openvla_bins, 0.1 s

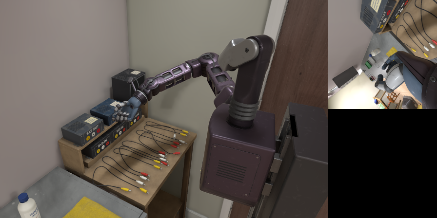R -190 21 894, -55 24 -80, -35 80 49, 8, tips 15 24 90, 15 54 92, 5 36 63, -8 33 56, -18 33 50. Base. Camera 1619, 3 -86 -51

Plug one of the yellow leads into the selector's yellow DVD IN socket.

127 142 132 103 157 118 29 128 128 128 128 128 128 128 128 128 128 128 128 128 128 128 128 128 128
